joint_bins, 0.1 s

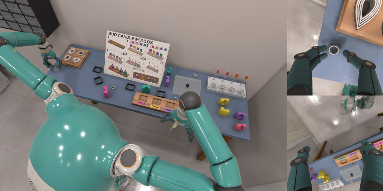R joints 130 103 -67 133 124 -101 -27, 332 -280 211, 0 0 -100, 0 100 0, 126, tips 0 -75 146, 12 74 147, -12 74 147. L joints 71 137 -89 100 -52 55 -80, 246 651 35, 1 -1 -100, 65 -76 2, 39, tips 0 29 145, 12 -28 146, -12 -27 147. Torso joints 365. Base. Camera -8 -343 929, 44 34 -83, 64 -76 3

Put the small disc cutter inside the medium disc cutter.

128 128 128 128 128 128 128 255 128 128 128 128 128 128 128 128 128 128 127 126 128 128 125 128 63 128 125 128 128 129 128 128 130 128 128 128 128 128
